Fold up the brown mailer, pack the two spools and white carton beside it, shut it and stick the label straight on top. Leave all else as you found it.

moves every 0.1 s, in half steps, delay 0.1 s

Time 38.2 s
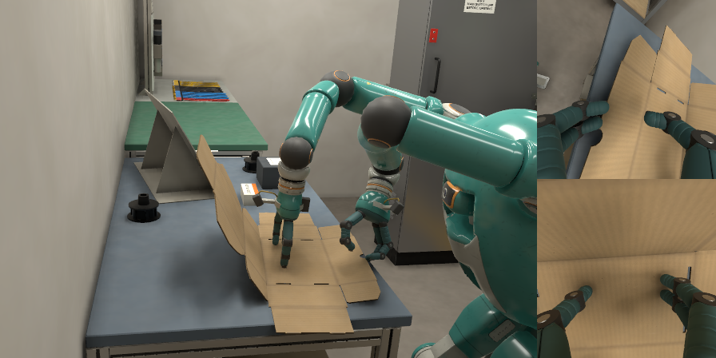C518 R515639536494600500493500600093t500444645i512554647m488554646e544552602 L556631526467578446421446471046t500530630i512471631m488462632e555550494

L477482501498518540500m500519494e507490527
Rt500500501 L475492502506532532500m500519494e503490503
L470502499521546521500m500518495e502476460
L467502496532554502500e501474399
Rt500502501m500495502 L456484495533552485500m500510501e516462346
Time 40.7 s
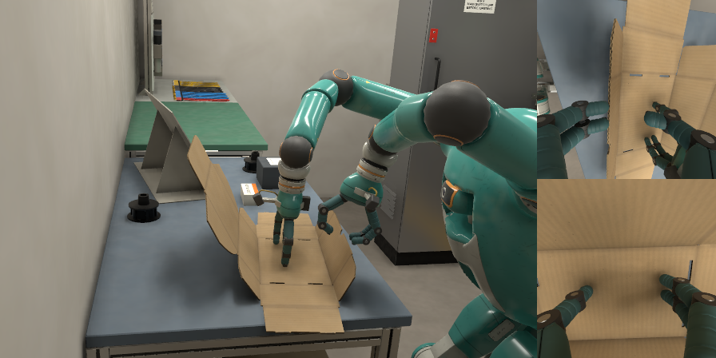C518 R516637537495600500494500600091t500445645i512553647m488555646e545551602 L543616516468595499405468495042t500530630i512471631m488471631e570536448

R509462556497552499500t500499500 L476480405501552489500e578522395
R510474564497558497500 L468484393501558489500e583528404
R509484568497560497500e518472555 L460486395501560491500e571530427
R506492572499560498500e519476553 L453492399501560491500
R506498572499558498500e519484553 L442498405501560489500
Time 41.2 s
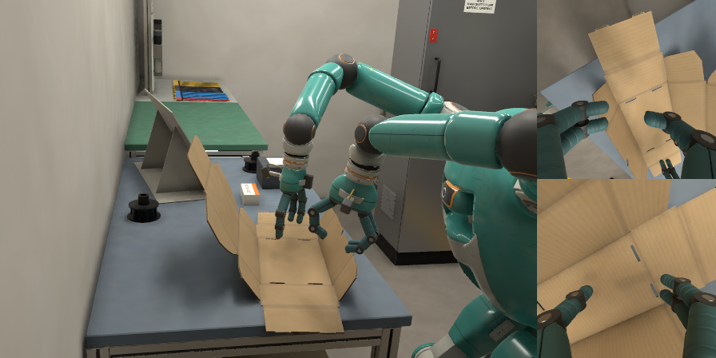C518 R518628553496600500543502590092t500445646i512554647m488554647e549543616 L535610491480597513411477540042t500530630i512471631m488470631e589541425

R506502572499558496500e520490555 L430504413499560490500
R504502572497558497500e521492554 L421512422499562490500
R504502572497558499500 L414520433501562489500
R505502570499558498500 L411530451501558491500
R504504566499554498500 L411542472500554494500
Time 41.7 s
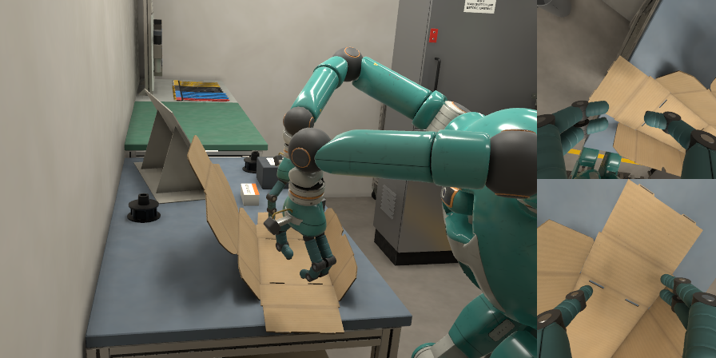C518 R520628573498600500584502554092t500445646i512554647m488554647e555539631 L515613470501598520445483582042t500530630i512471631m488470631e584548425

R503510562499550498500 L417548489500552494500
R501514550499542498500 L432544503500544494500
R500518540499536498500 L445540511500536494500
R498518534499532498500 L451540511499534496500
R498526528499524498500e503506510 L463532510499526498500
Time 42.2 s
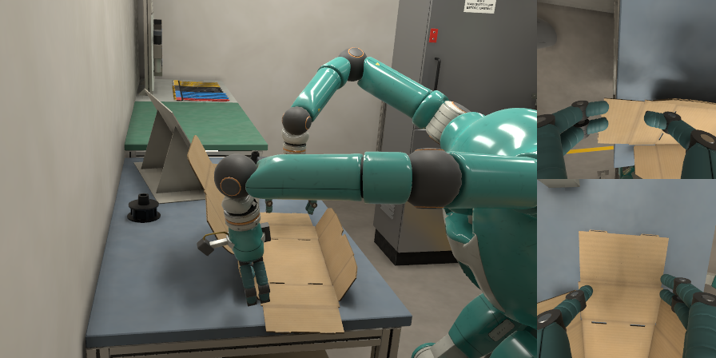C518 R520631587500600500599500515092t500445646i512554647m488554647e560540642 L497624469516597519482484597042t500530630i512471631m488470631e563561445

R498536513500512500500
R501540502 L496502499498502501500
R501536497
R500526500
hold
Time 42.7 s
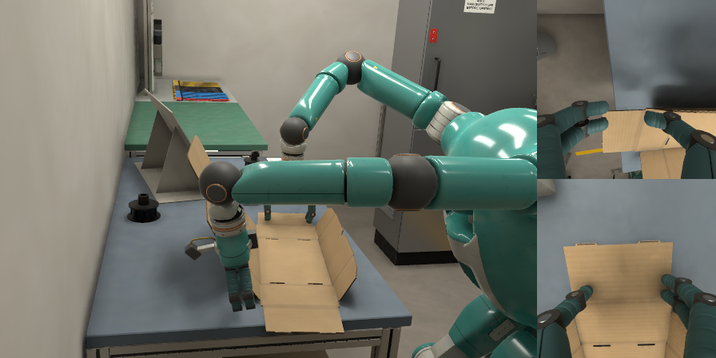C518 R520638590500600500600500507093t500445646i512555646m488555646e559543643 L493627470518597517490485598042t500530630i512471631m488470631e557566455

R503522501
Ri500499501
Rm500498501
Ri500498501 L492506501
L482518504
Rm500498501 L475528506500502500500
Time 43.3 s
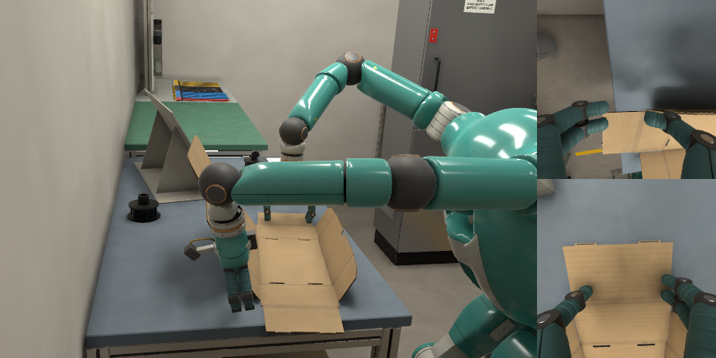C518 R520638590501600500600499507094t500444645i512555646m488555646e559543642 L492628470518597517490485598042t500530630i512471631m488470631e557567456

Rt500501500 L477532505
L484532509500502500500
Ri500498501m500497501 L494536513
L499528523
L507516534
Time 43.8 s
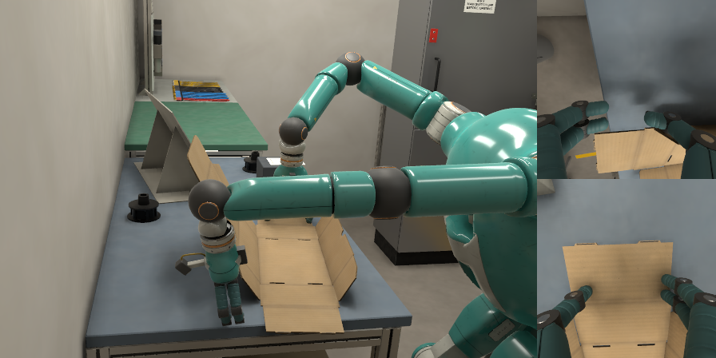C518 R520638590502600500600498507094t500444645i512555646m488555646e559543642 L489636473518597517492484598042t500530630i512471631m488470631e552576470

Rt500501501i500497501 L515506535
Rm500497502 L530502522503494501500e525460427
Rt500502501 L544498507504490501500e534458416
L555496501504490501500
L562496503505488503500
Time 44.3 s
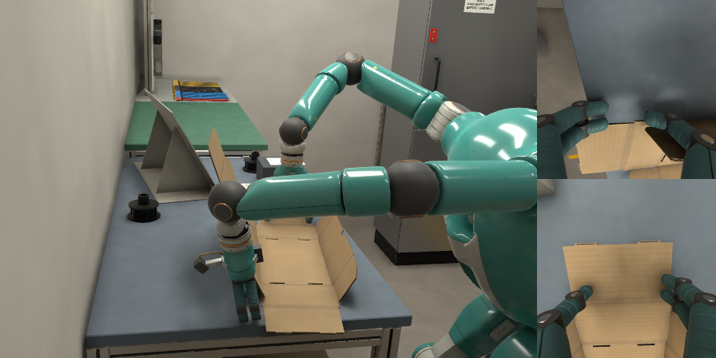C518 R520638590501600500600499507094t500444646i512555646m488555646e559543642 L496638479517597518488484598042t500530630i512471631m488470631e558569453

Ri500497501m500496501 L566496510508482504500
L564500524511476507500
L555500539510472512500t500501500
L542496552509470514500
L525494559507470517500
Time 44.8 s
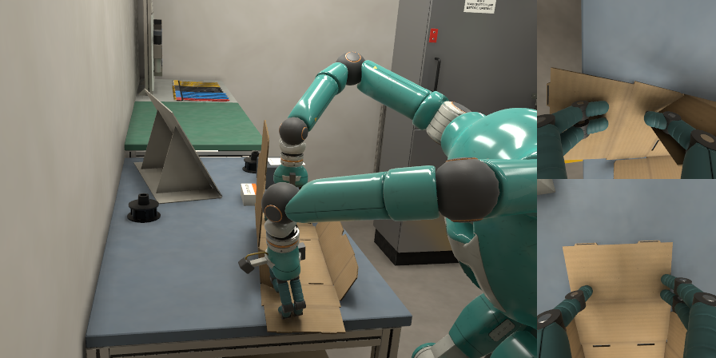C518 R520638589501600500600499507093t500444646i512555647m488555646e559543642 L513637485504596527468475591042t500530630i512471631m488470631e571561433

Ri500496501 L507492563502472520500
L489494564494476521500e490470520
Rt500503500 L472496564485482518500e464468551
L458500560478488511500
L446510547477492507500
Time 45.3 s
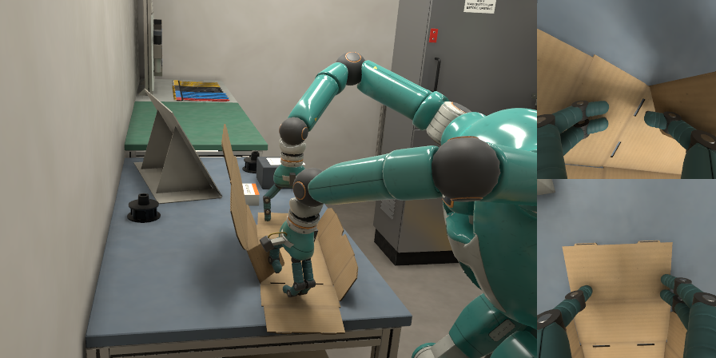C518 R520638589502600500600498507093t500444645i512554646m488555646e559543642 L512635501482596521453473584042t500530630i512471631m488470631e571554436

L459504524480500504500
Rm500496502 L513476488488508502500
L558450458496514499500
Rt500503501m500495502 L574444443499518498500
L574444443499520496500
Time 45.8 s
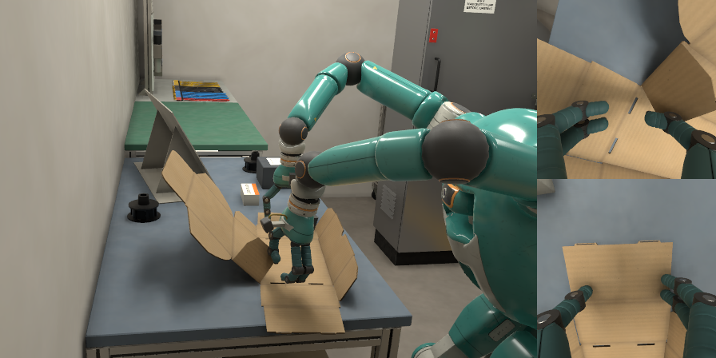C518 R520638589502600500600498507093t500444645i512555647m488555647e559543642 L514629499479597510458482589043t500531630i512471631m488470631e569549441

L577448446499520496500e578472435
Ri500496501 L585458452499518496500
Rt500504500m500495501 L597474463499518496500t500499500
L605488473499518496500
L607494479499518496500
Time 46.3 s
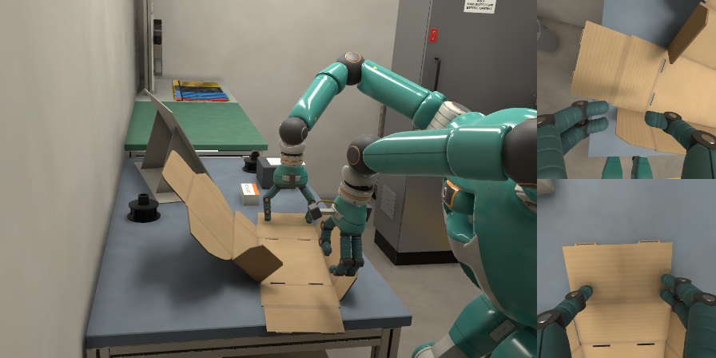C518 R520638589502600500600498507093t500444646i512554647m488555647e559543642 L535618487483598512472483595043t500531630i512471631m488470631e590544423

L597508482501520496500
Rt500504501 L573540485501520496500
L536570488499518496500e510516491
L490588495499518496500
Rt500504501 L456580499501516497500
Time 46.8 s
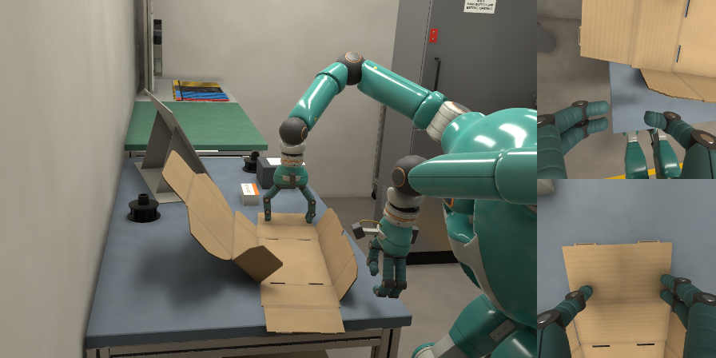C518 R520638589502600500600498507093t500444645i512554647m488554647e559543642 L556628482487598515491484598042t500530630i512471631m488470631e604548414

L439548494
Rm500495501 L434516490504502501500
L430504491
Rt500504500 L430504497506500498500e466498519
L433504513510500497500t500501500e461500523
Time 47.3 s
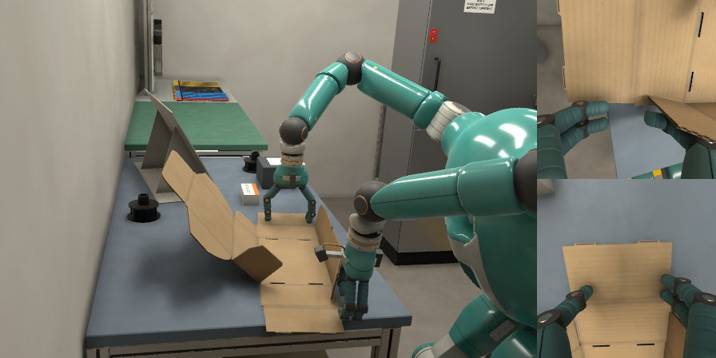C518 R520638589501600500600499507093t500445646i512554647m488554647e559543642 L540637481489598518497481598042t500530630i512471631m488470631e593552418

L441502527513500496500
L458496545515500493500
L475492558512500490500
L493494565506500487500
L510496564501500485500
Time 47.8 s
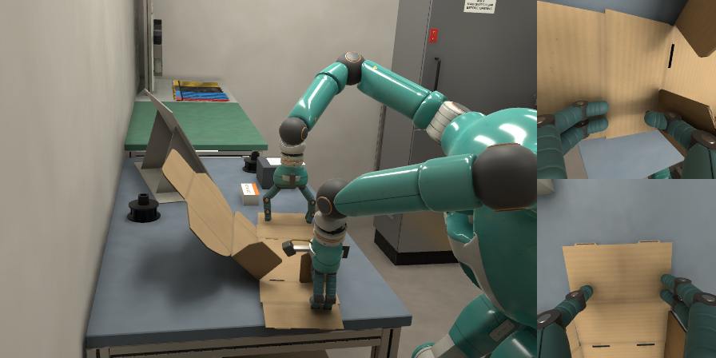C518 R520638589502600500600498507092t500445645i512554647m488554647e559543642 L529636492496596529496471596042t500530630i512471631m488470631e582553425

L525498559495500483500
L536502554490500482500
L544508547486500483500e467484542
L539502530488500487500
Rm500494501 L513476500494502500500
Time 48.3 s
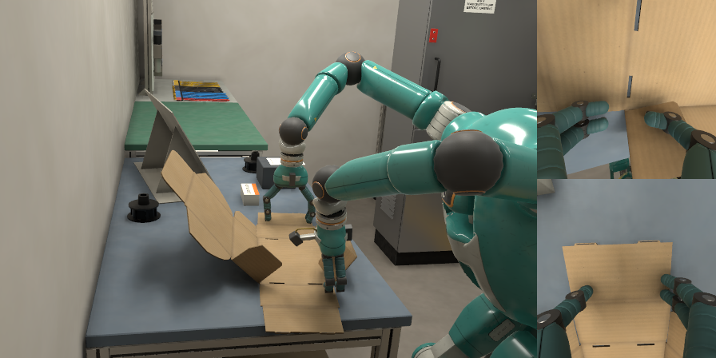C518 R520638589502600500600498507092t500445645i512554647m488555647e559543642 L539636506510597522492479597042t500530630i512471631m488470631e572552435

L493452477499502509500
L490440468502500512500
L492440467502500512500
L495440466499500511500
Rt500503501i500495500 L495448472503494503500t500504503i500493505m500494505
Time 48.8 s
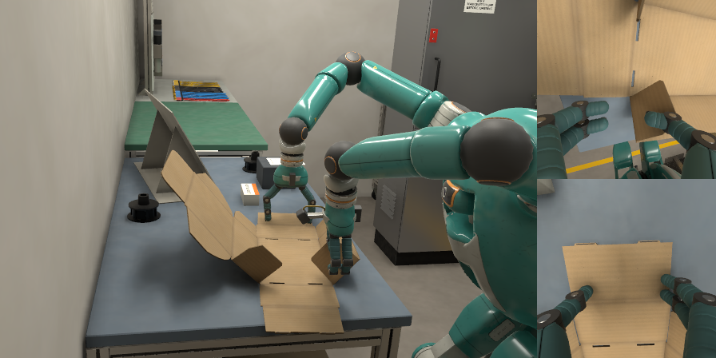C518 R520638589502600500600498507092t500445645i512554647m488554647e559543642 L538622500502598521494479598042t500531630i512471631m488470631e579546431

L489466487512482486500t500508510i500485516m500486516e516492491
L480482498519472473500t500518515i500477515m500478515
Ri500496501 L476486503523470467500t500525512i500476510m500476510
L476488503525468467500t500528507i500474503m500474503
L478488503523468467500t500524502i500478500m500478500
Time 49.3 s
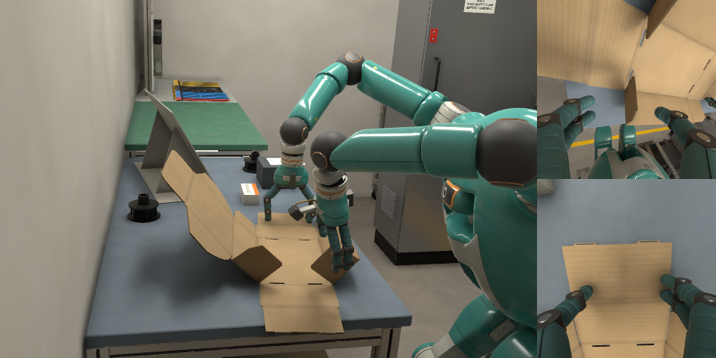C518 R520638589501600500600499507092t500445646i512554646m488554646e559543642 L535614498513592537469468590089t500552645i512446647m488446647e582546428

L478488503523468467500t500518500
L478486503523468467500
L478488503523468467500
Rm500494502 L478490503523468467500
L480490502523470467500
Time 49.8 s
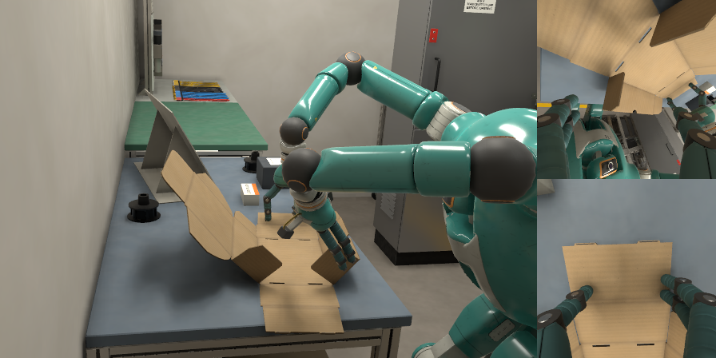C518 R520638589501600500600499507092t500445646i512554646m488554646e559543642 L530610499524577559437466570126t500574645i512427646m488427646e580552428

Rt500503500 L478490505524468469500
L477492505526468469500
L476494503525468467500e501518496
L475496502523468467500
L476498503523468467500
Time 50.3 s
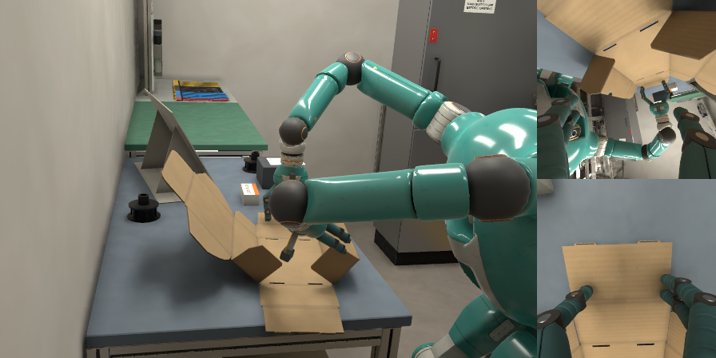C518 R520638589502600500600498507092t500445645i512554646m488554647e559543642 L524606501522550583410479537126t500574645i512427646m488427646e579558427

L476502503523468467500
Ri500496501 L475502502523468467500
L475502502524468469500
L476506503524468469500
L476508503522472470500
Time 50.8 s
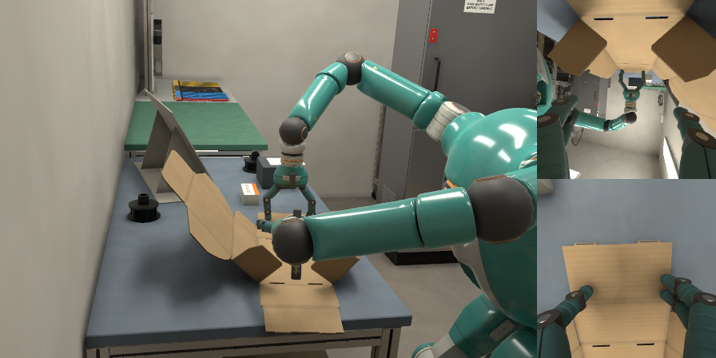C518 R520638589502600500600498507092t500445645i512554647m488554647e559543642 L517605502507526596400504506126t500574645i512427646m488427646e580565424

L476506503516478478500
L474506504511486488500
L474506504504494494500
L474508504
L473506502
